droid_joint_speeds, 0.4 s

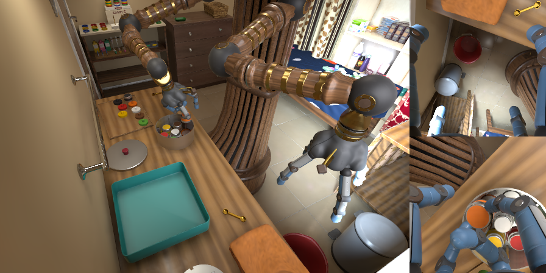R joints 29 72 -101 104 93 -83 93, 497 13 140, -37 12 -92, 87 -29 -39, 19, tips 0 -64 179, 30 0 179, 0 -26 113, -30 1 179. L joints -2 77 81 95 -78 -100 44, 556 675 283, 0 0 -100, 70 -71 0, 195, tips 0 110 179, 110 0 179, 0 -110 179, -110 0 179. Torso joints 382. Base. Camera 1066 709 798, -53 -52 -67, -71 71 1

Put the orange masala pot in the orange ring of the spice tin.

[0.01, 0.00, -0.01, 0.01, -0.01, 0.00, 0.00, 0.90, 0.000, 0.000, 0.000, 0.000, 0.000, 0.000, 0.000, 0.000, 0.000, 0.000, 0.000, 0.000, 0.00, 0.00, 0.00, 0.00, 0.00, 0.00, 0.00, 0.00, 0.000, 0.000, 0.000, 0.000, 0.000, 0.000, 0.000, 0.000, 0.000, 0.000, 0.000, 0.000, 0.000, 0.000, 0.000, 0.000]
